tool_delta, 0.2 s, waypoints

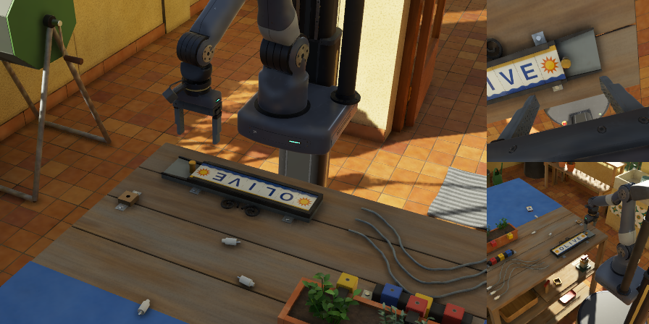R -108 850 1399, -1 100 -1, -89 0 45, 90. Base. Camera 962, 0 56 83, 100 0 0

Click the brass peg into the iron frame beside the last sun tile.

R472494463500500500499 B500500500
